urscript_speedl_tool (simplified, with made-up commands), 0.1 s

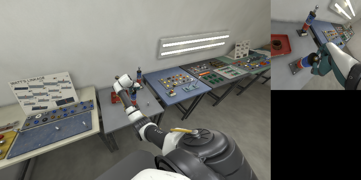R -16 559 573, 1 100 0, 56 0 83, 19, tips 15 24 106, 18 71 108, 7 44 67, -10 42 60, -22 40 54. Base. Head -32 43. Camera 806, 0 68 73, 100 0 0

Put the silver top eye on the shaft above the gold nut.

speedl(in_tool([0.001, -0.003, -0.082, 0.00, 0.00, 0.00]), a=5)
rq_move(204)
set_thumb([0.000, 0.000, 0.000])
set_index([-0.004, -0.013, 0.000])
set_middle([0.000, -0.004, 0.015])
set_ring([0.005, -0.012, 0.016])
set_little([0.002, -0.014, 0.010])
set_base([0.000, 0.000, 0.00])
set_head([0.00, 0.00])
